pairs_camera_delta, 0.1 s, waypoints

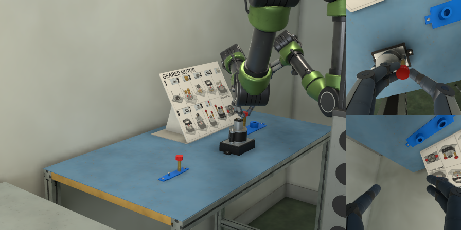R 454 -176 2075, -14 46 88, -97 12 -21, 89, tips 0 -54 145, 12 53 147, -12 53 147. L 279 -9 1927, -2 96 26, 87 -12 49, 14, tips 0 17 143, 12 -14 145, -12 -14 146. Base. Camera 646, 1 -96 -27

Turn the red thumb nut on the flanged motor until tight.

R: position x=+0 y=+0 z=+0 rotation rx=-0.2 ry=+0.0 rz=-0.1 grip=+1 thumb thumb_x=+0 thumb_y=+0 thumb_z=+0 index index_x=+0 index_y=+0 index_z=+0 middle middle_x=+0 middle_y=+0 middle_z=+0 | L: position x=+1 y=-1 z=-1 rotation rx=-0.2 ry=+28.5 rz=+7.5 grip=-14 thumb thumb_x=+0 thumb_y=-17 thumb_z=-7 index index_x=+0 index_y=+14 index_z=-5 middle middle_x=+0 middle_y=+16 middle_z=-6 | base forward=+0 left=+0 turn_left=+0.0
